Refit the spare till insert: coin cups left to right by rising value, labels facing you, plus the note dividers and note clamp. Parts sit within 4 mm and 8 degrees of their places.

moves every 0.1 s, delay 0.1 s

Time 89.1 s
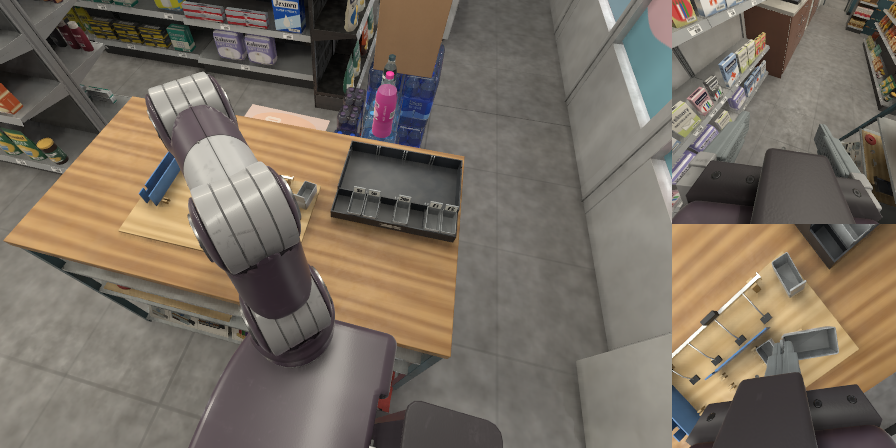C559 R449677385524594524570501428003e456570331 L372635160413550505506500600094e441543176 E425558

R558499503500515499500
R558499503500515499500
R558499504500515499500
R558499504501515499500
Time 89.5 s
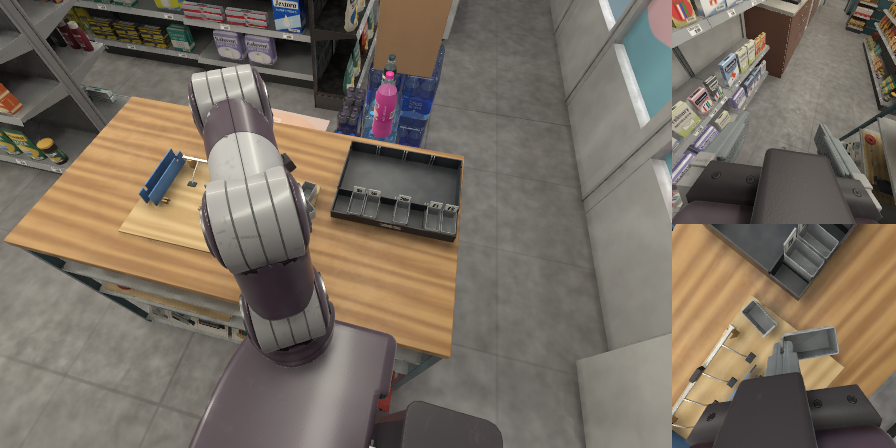C559 R474677386529594518552500415003e468569334 L372635160413550505506500600094e441543176 E425558

R558499504501516499500
R558499504500516499500
R558498505500515499500
R558498504500515499500
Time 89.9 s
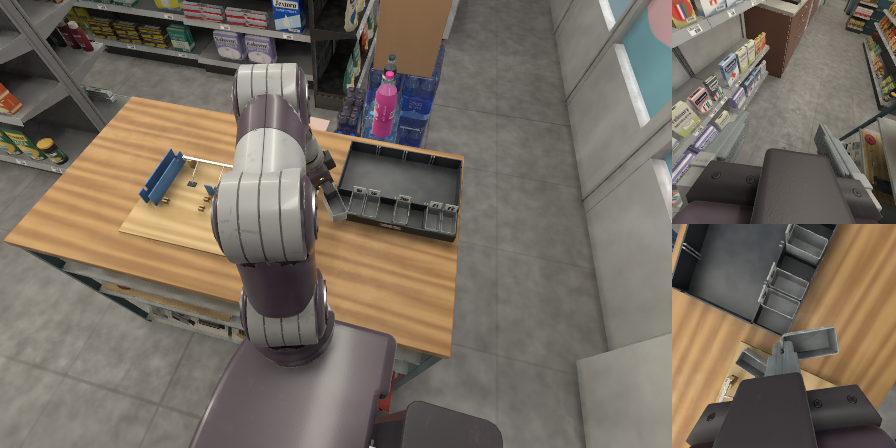C559 R498677388532594511531500405003e480570337 L371635160413550505506500600094e440543176 E425558

R558499504501515499500
R557499504501515499500
R557499504500515499500
R557499504500515499500
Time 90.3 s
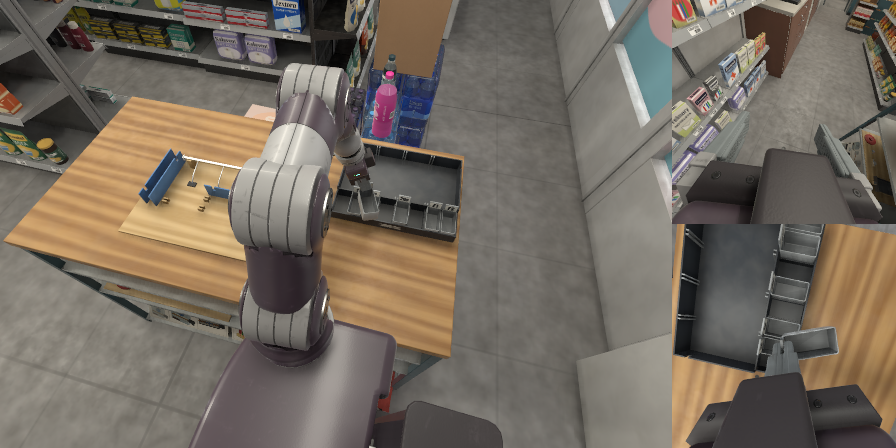C559 R523677389533594504510500400003e493573340 L371635160413550505506500600094e440543176 E425558

R557499504500515499500
R557500504501515499500
R555503504501514499500
R549507503501513499500
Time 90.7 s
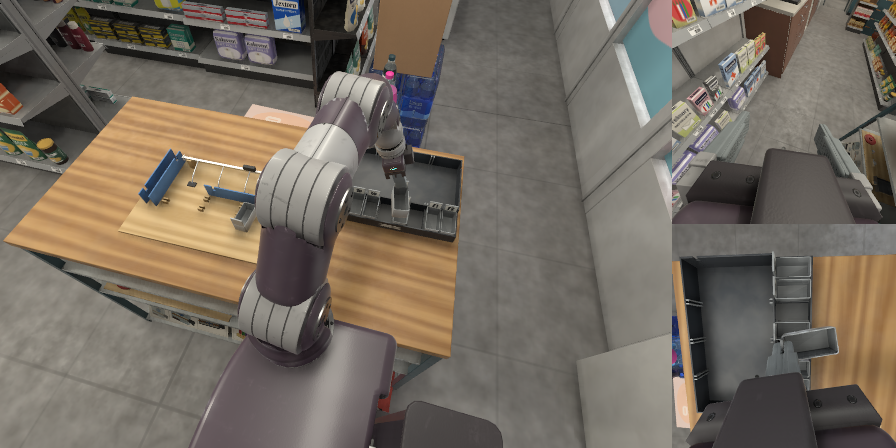C559 R547677391533594496488500401003e506579344 L371634160413550505506500600094e440543176 E425558

R533511502500509499500
R517512501
R506508500501501498500
hold
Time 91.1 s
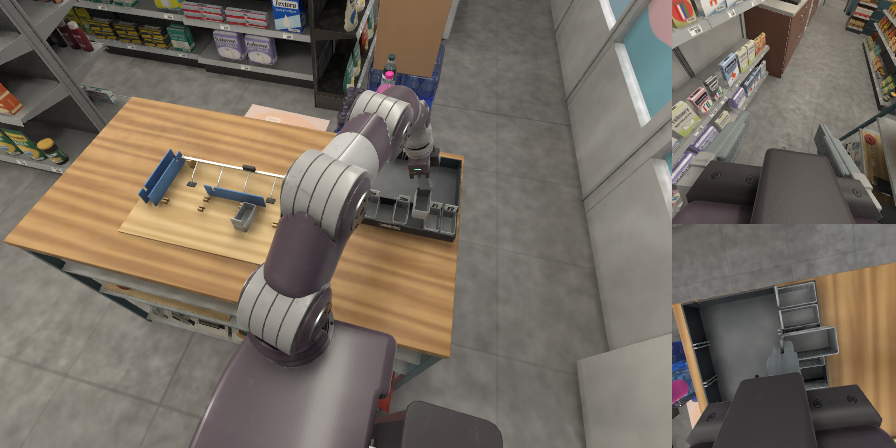C559 R562682391532594491475499403003e514589346 L371634160413550505506501600094e440543176 E425558

hold
hold
hold
hold
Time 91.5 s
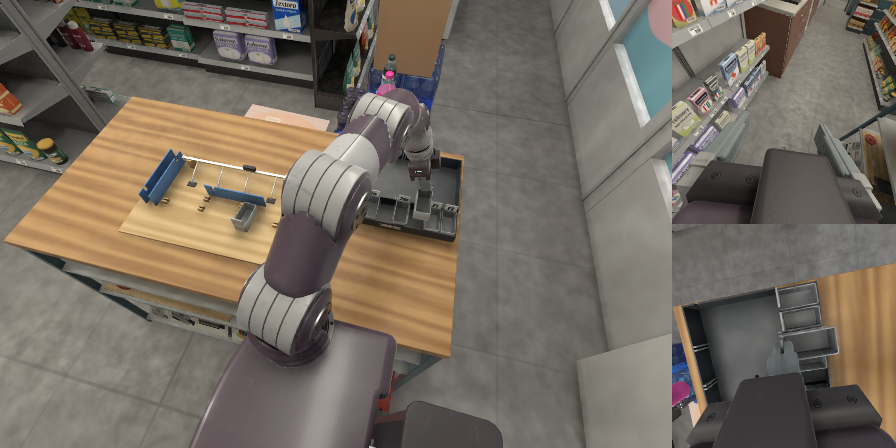C559 R562682391534594492475501403003e515590347 L371635160413550505506501600094e440543176 E425558

R498499499
hold
hold
hold
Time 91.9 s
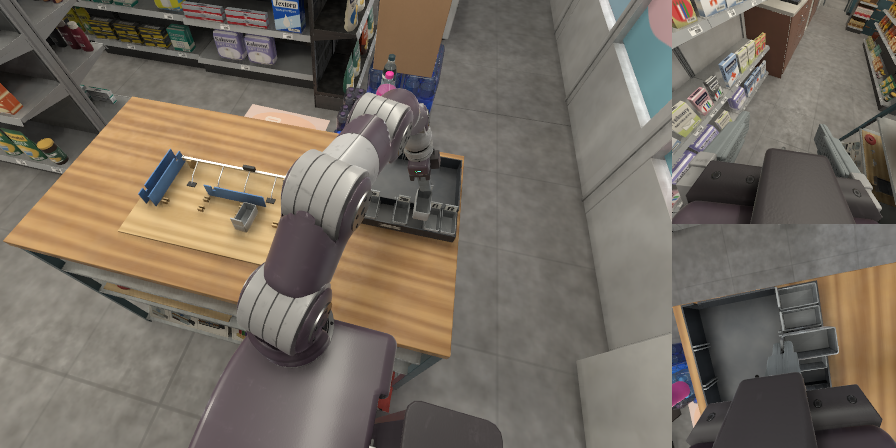C559 R562682391534594492475501403003e514589346 L371634160413550505506501600094e440543176 E425558

R498505500500500501500
R497512500
R497517500
R498518499
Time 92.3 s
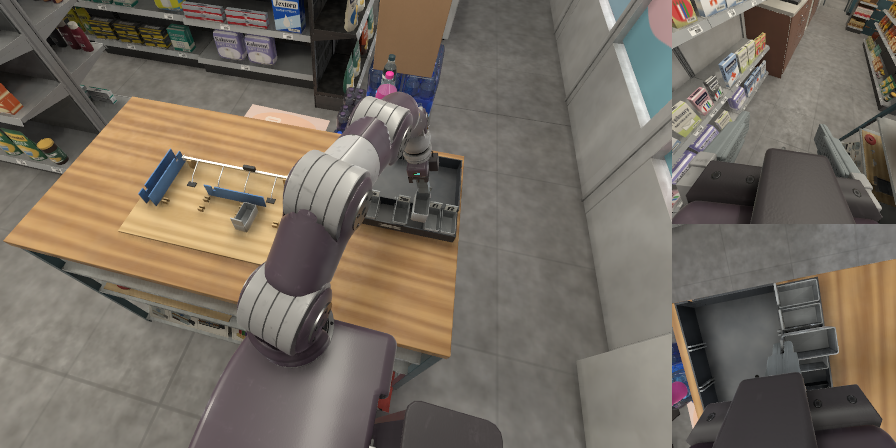C559 R561686392533594491474500403003e515591347 L371634160413550505506501600094e440543176 E425558

R498517499
R499515499501501500500
R499514499
R499514499
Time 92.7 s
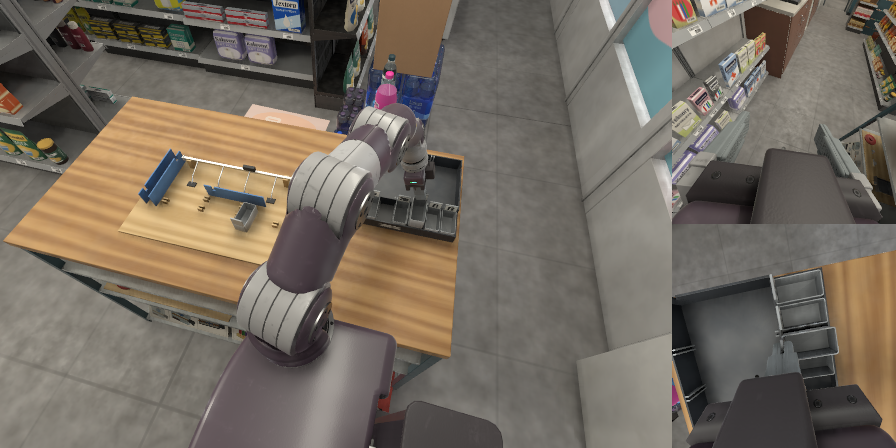C559 R561694392532594492474500404003e515597348 L371634160413550505506501600094e440543176 E425558

R499513499
R499511499
R499507499
R499503500
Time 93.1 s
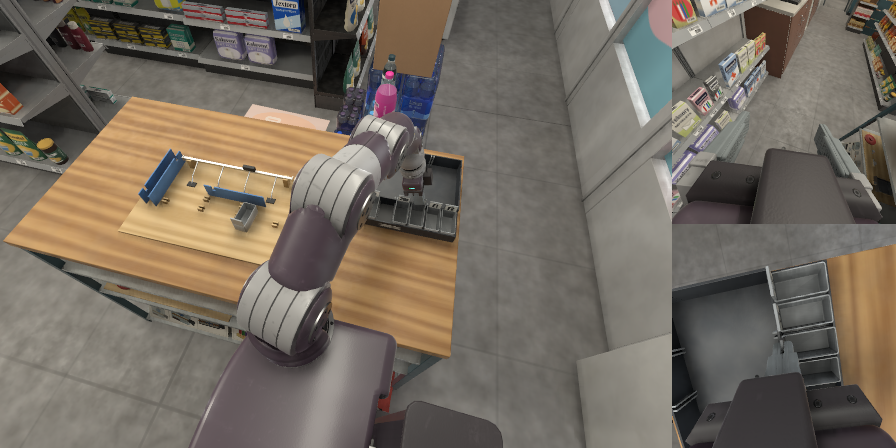C559 R561700391533594492474501404003e515602349 L371634160413550505506501600094e440543176 E425558

hold
hold
hold
R499499499500500500512
R499497499
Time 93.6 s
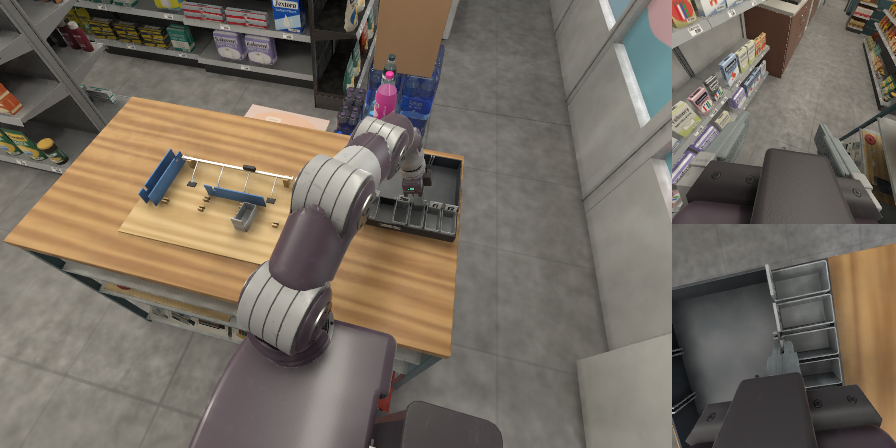C559 R561700392533594492474500404003e516603349 L371634160413550505506501600094e440543176 E425558

R499488499
R497476500500500500503
R488467499500500501500
R475464498501501503500
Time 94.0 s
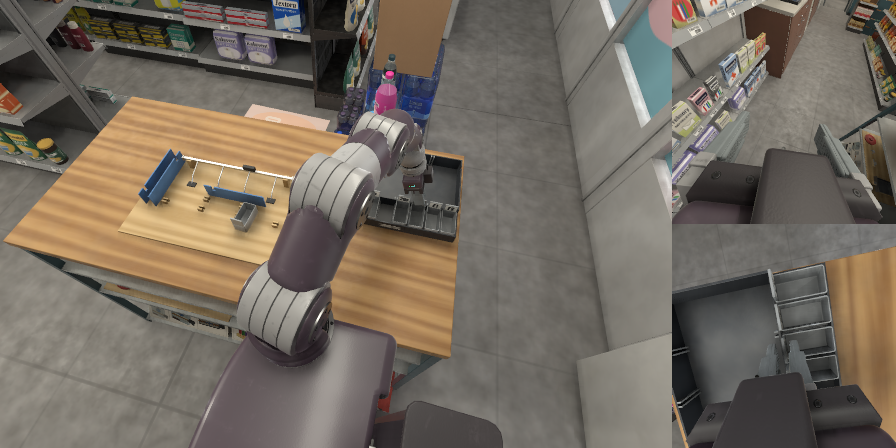C559 R561695392533594491474500403018e515599348 L371634160413550505506501600094e440543176 E425558

R461475497502501505500
R450489496502501507500
R445497497501501508500
R444499497501501508500
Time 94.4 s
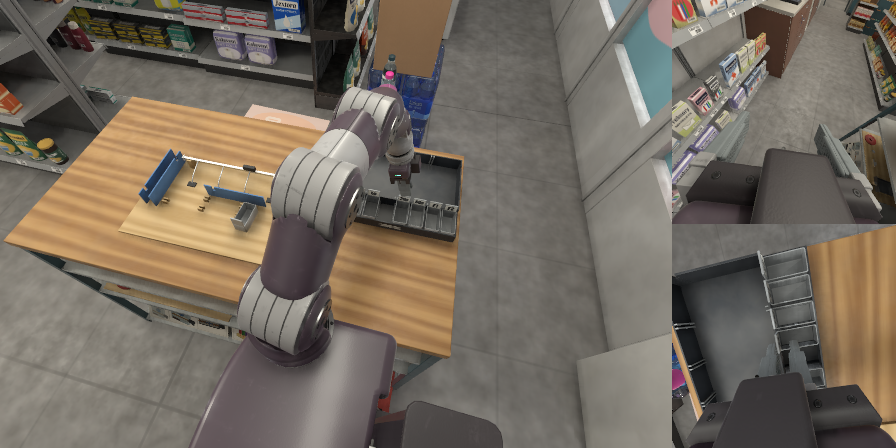C559 R546685391527596494473502404018e508586346 L371634160413550505506501600094e440543177 E425558

R444499497502501508500
R444499496502501509500
R445500496502501509500
R445500496502501508500
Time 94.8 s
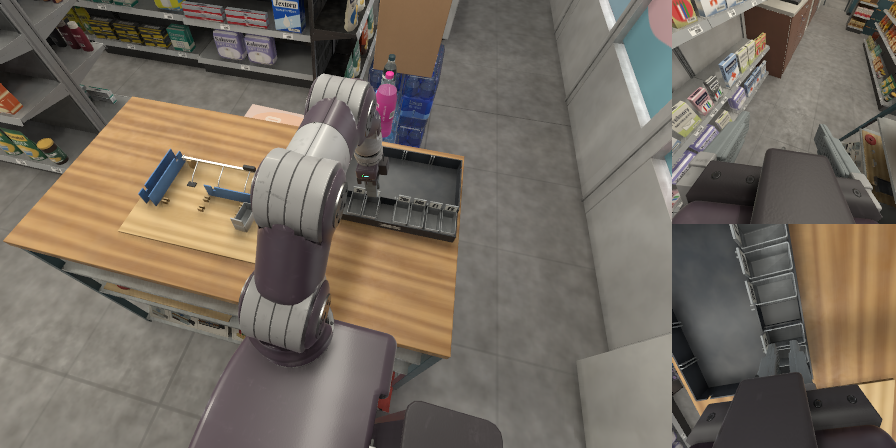C559 R523685390516599497472501404018e499580345 L371634160413550505506501600094e440543176 E425558

R445500496502501508500
R444499497502501509500
R445499496502501509500
R445499497502501509500
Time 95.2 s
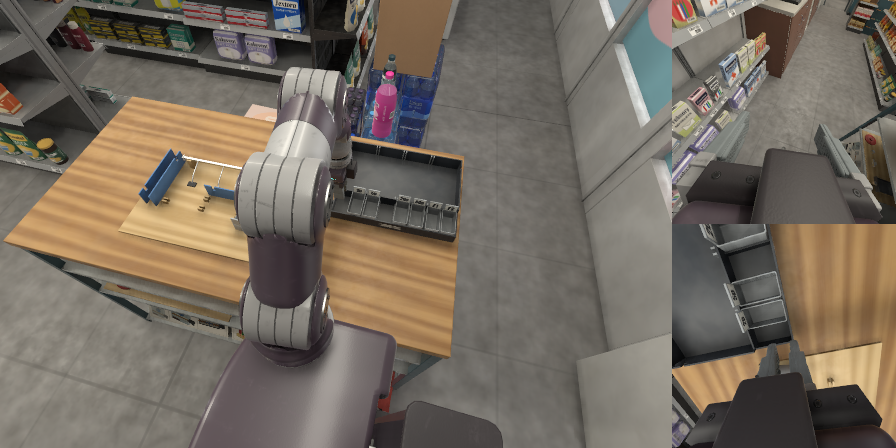C559 R499685390505600500470502405018e489576344 L371635160413550505506501600094e440543176 E425558

R445500497502501509500
R445500496502501508500
R445499496502501508500
R445499497502501509500
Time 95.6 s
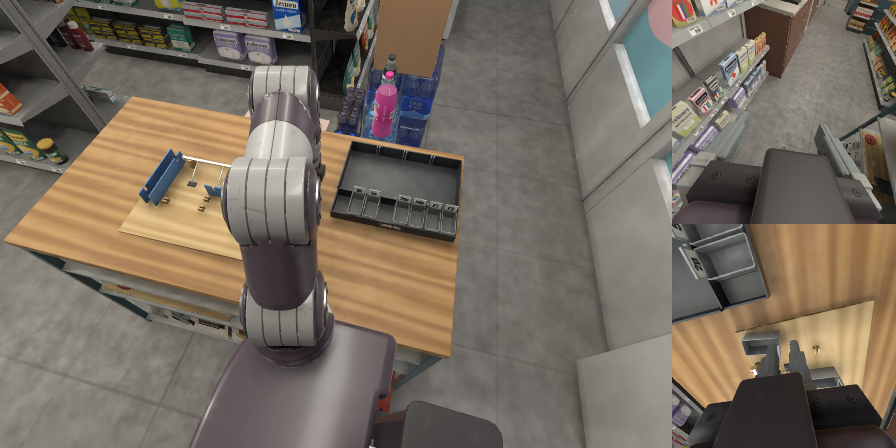C559 R476685389494600503469501405018e480574343 L371635160413550505506501600094e440543176 E425558

R445499497502501509500
R446500497502501509500
R448505497502501509500
R453510498502500508500
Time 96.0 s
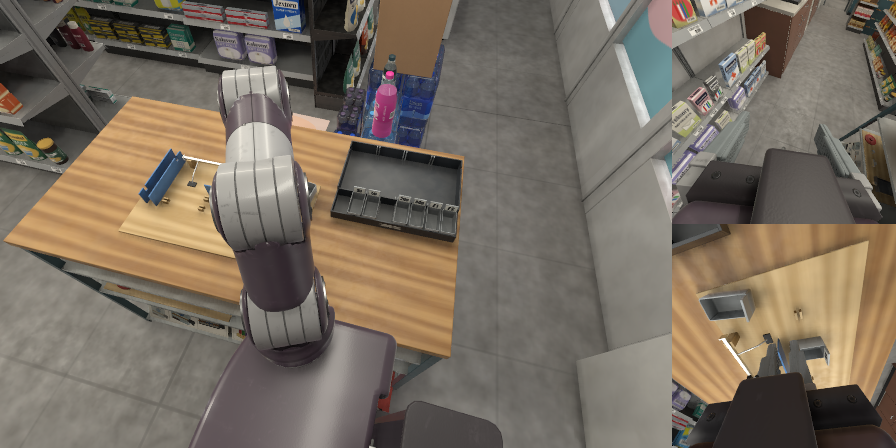C559 R453685388483598506467501406018e471575342 L372635160413550505506501600094e441543176 E425558

R469514498501500505500
R485515499
R495510499
hold
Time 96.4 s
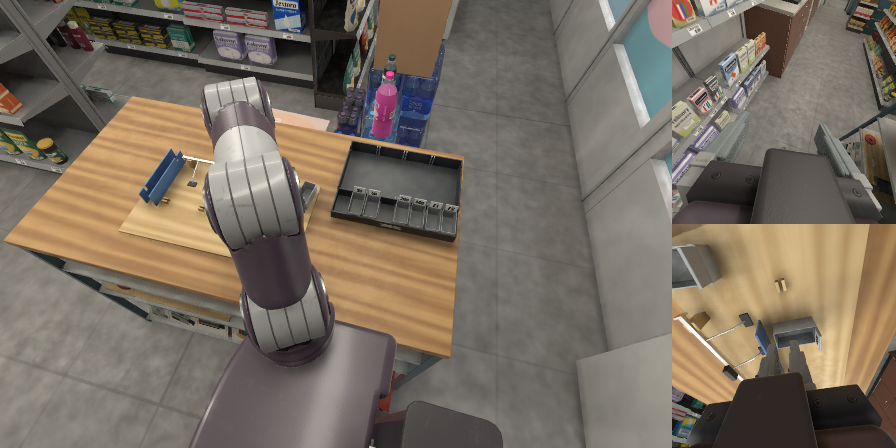C559 R439691388477597508467500406018e465580343 L372635160413550505506501600094e441543176 E425558

hold
hold
hold
hold
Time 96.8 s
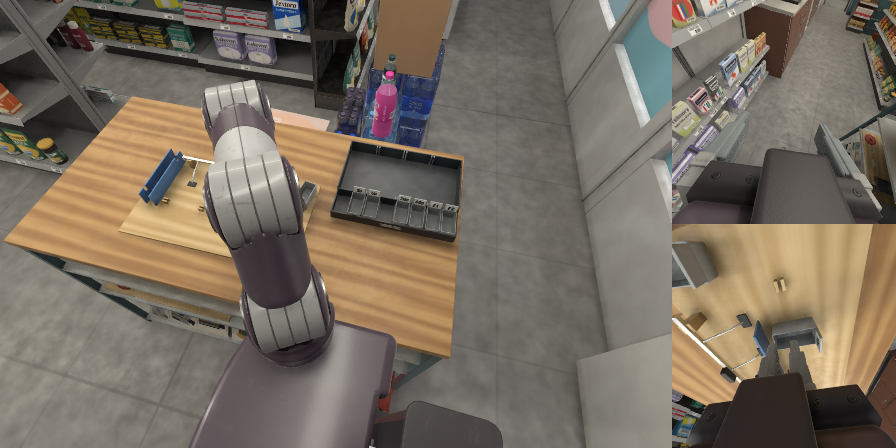C559 R439692388476597508467500406018e464581343 L372635160413550505506501600094e441543176 E425558

R495499495
R490499489
R485499484
R483499481
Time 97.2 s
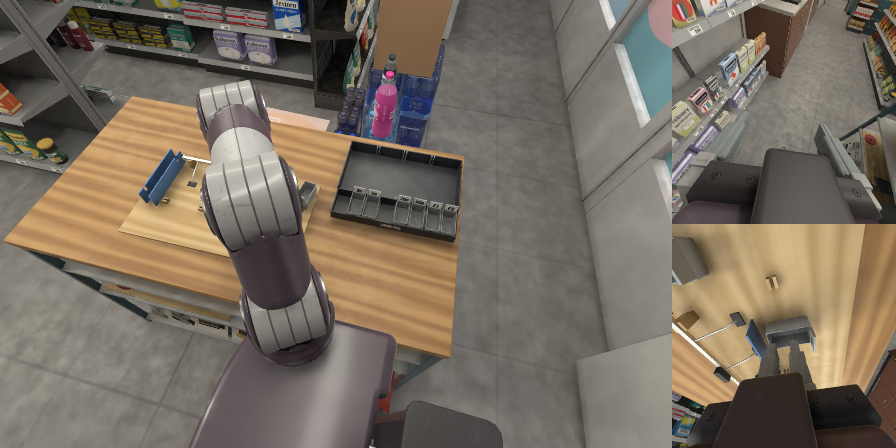C559 R436692385476597508467500406018e463580342 L372635160413550505506501600094e441543176 E425558

R483499481
R485500484501500501500
R490504489
R495509493
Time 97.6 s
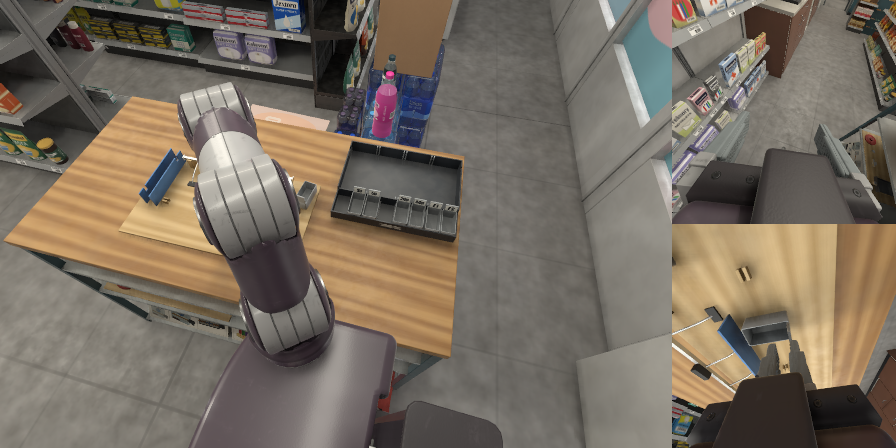C559 R429692378475596509467501406018e459579338 L372635160413550505506501600094e441543177 E425558

R497512496
R498513497
R499512498
R500509499
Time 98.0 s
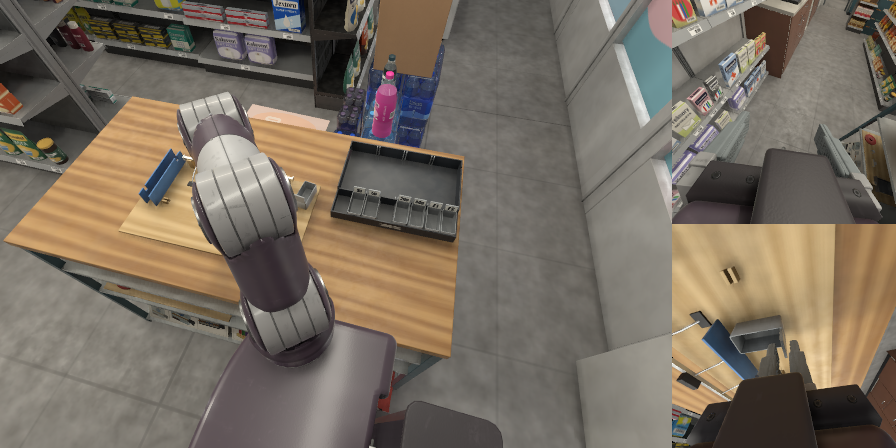C559 R427698376475596509467500406018e457582338 L372635160413550505506501600094e441543176 E425558

R500505500500500500500
R501503500500500500482
hold
hold
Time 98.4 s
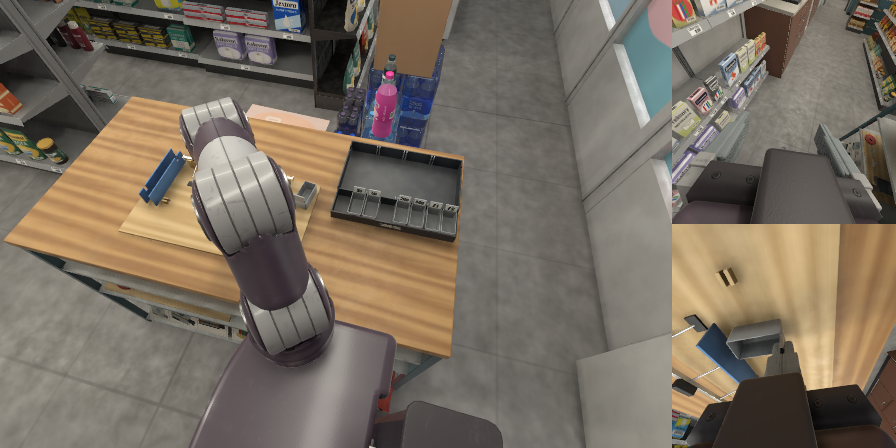C559 R427700376475596509467500406003e457585339 L372635160413550505506501600094e441543176 E425558

hold
R500498499
R500490499
R500479500
R501464499e505474489
